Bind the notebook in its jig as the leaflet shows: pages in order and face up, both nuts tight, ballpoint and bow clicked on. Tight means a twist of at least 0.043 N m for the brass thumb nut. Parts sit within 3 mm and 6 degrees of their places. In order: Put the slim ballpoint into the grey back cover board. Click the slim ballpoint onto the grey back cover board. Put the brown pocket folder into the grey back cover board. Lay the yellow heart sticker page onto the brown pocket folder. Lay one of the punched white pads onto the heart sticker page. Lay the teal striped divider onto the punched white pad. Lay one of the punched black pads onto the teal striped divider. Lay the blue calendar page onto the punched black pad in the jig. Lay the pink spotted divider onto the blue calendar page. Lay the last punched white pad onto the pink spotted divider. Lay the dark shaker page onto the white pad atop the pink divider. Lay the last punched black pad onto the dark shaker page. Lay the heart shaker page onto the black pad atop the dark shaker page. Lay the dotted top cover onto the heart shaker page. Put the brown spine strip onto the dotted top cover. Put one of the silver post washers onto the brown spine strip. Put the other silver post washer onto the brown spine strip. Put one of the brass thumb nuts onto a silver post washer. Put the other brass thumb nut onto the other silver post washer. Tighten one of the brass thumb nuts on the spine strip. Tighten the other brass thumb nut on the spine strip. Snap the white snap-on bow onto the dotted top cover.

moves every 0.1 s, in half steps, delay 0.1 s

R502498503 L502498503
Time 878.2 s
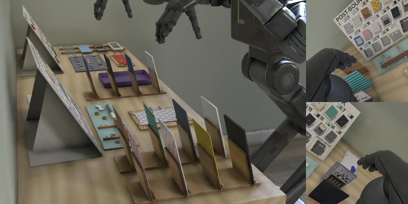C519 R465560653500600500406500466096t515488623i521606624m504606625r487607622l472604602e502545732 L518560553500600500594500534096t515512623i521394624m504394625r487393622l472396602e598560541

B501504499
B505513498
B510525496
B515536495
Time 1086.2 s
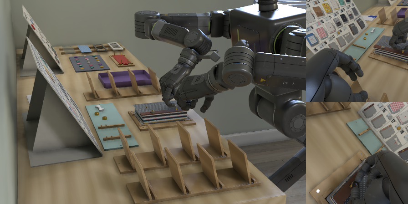C519 R517624586500600500420500441004t517532607i519558608m507544565r490542558l478541553e494571667 L527601527506587549591515462026t515474624i524433625m506432625r490459566l479461559e622570482

R502512503m500500502
R502510503
R501506502
hold
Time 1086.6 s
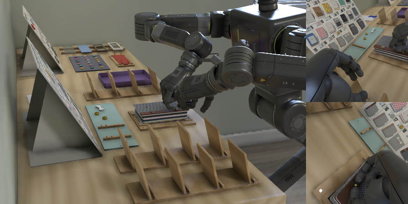C519 R518626586500600500419500441004t517532607i518558608m507544567r490542560l479541554e494572667 L527601527506587549591515462026t515474624i524433625m506432625r490459566l479461559e622570482

hold
R502498503
hold
hold
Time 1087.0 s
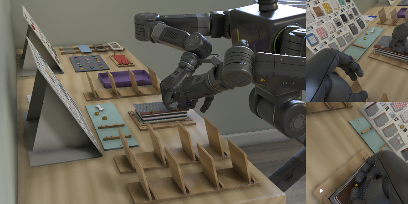C519 R518626586500600500419500441004t517532607i518558608m507544568r490542560l479541554e494572667 L527601527506587549591515462026t515474624i524433625m506432625r490459566l479461559e622570482

Ri501497498r500500501
Rt500500499i500499500r500500501
Rt500499500i500501500r500500499
Rt500498500i500501500r500500499
Rt500497501i500502500
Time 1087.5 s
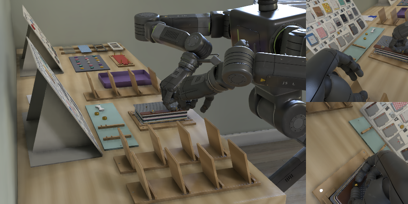C519 R518626586500600500420500441005t517532607i518559609m507544568r490542560l479541554e494572667 L527601527506587549591515462026t515474624i524433625m506432625r490459566l479461559e622570482

Rt500497500i499503500
Rt500494500i499509500m500500503r500500502l500500502
Rt500496500i499508499m500500505
Rm500500505l500500503
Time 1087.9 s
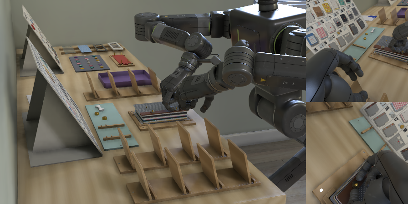C519 R518626586500600500420500441013t517526607i517565608m507544569r490542561l478540555e494572667 L527601527506587549591515462026t515474624i524433625m506432625r490459566l479461559e622570482

R501496502r500500502
Rt500500499m500500502
R501496502r500500502l500500501
R501494502r500500502
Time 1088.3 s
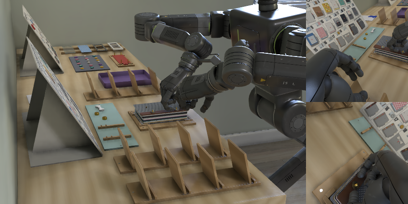C519 R518626586500600500419500441016t517525606i517568608m507544574r490542563l478540558e494572667 L527601527506587549591515462026t515474624i524433625m506432625r490459566l479461559e622570482

Rl500499501
R501492502r500499501
R501476502500502500500r500499501
R495458503500506500500l501500501
